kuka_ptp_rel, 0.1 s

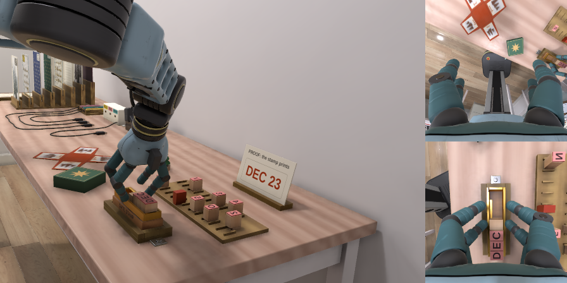R joints 66 99 -87 126 -80 51 -136, 364 -311 65, 18 40 -90, 91 -42 0, 31, tips 19 -24 131, 19 24 131, -19 23 131, -19 -23 131. L joints 118 14 -92 80 -64 99 -23, 451 11 328, 0 0 -100, 0 -100 0, 112, tips 19 66 131, 19 -66 131, -19 -66 131, -19 66 131. Torso joints 673. Camera -208 -823 348, 83 50 -24, 53 -85 6

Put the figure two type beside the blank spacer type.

R: PTP_REL {A1 0.19, A2 0.24, A3 0.29, A4 0.21, A5 0.24, A6 0.39, A7 0.05}
